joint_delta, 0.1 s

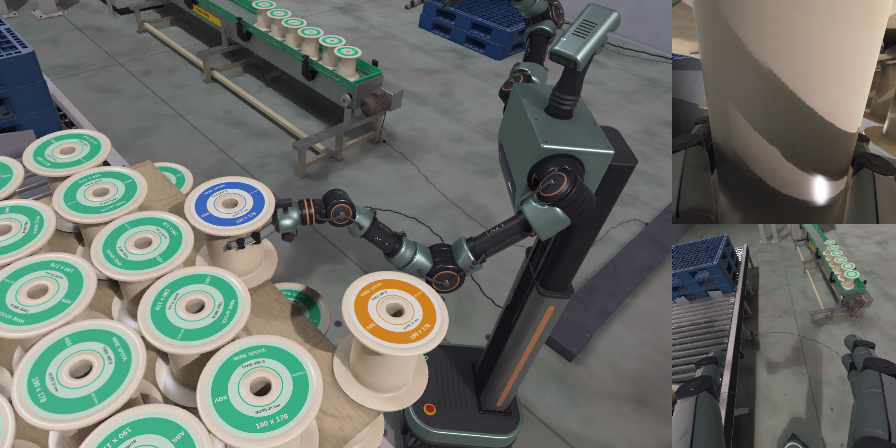R joints 46 119 122 -91 97 -22, 354 -525 1575, 54 -55 -63, -76 -64 -9, 126, tips 0 -75 146, 12 74 147, -12 74 147. L joints 41 6 87 -16 -44 -73, 798 339 1366, 96 26 -7, -26 96 0, 119, tips 0 69 147, 12 -68 147, -12 -68 147. Torso joints 887. Camera 565 1143 2112, 1 -74 -67, -100 -7 6

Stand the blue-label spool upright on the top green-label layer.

R507492501496509498500 L514483535470452498485t500472505i500524504m500524504
